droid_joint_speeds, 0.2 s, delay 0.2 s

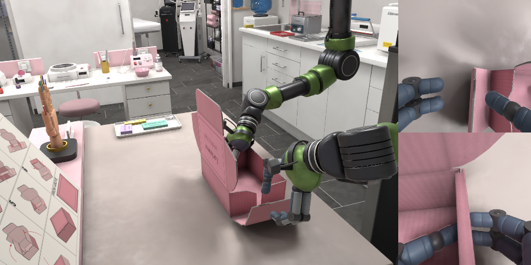R joints -9 -13 96 51 -45 56, 528 -106 25, 72 0 -69, 0 -100 0, 5, tips 0 -10 127, 12 12 130, -12 12 130. L joints 24 1 99 66 -98 74, 521 238 113, 38 -33 -86, 0 -93 36, 45, tips 0 31 130, 12 -31 131, -12 -30 130. Torso joints 732. Base. Camera 799 764 527, -24 -89 -39, -96 28 -5

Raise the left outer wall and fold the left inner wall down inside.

[0.00, 0.00, 0.00, 0.00, 0.00, 0.00, 1.00, 0.000, 0.000, 0.000, 0.000, 0.000, 0.000, 0.000, 0.000, 0.000, 0.16, 0.23, -1.03, 0.33, -0.03, -0.56, 0.64, 0.000, 0.000, 0.000, 0.000, 0.000, 0.000, 0.000, 0.000, 0.000, 0.000, 0.000, 0.000, 0.00]
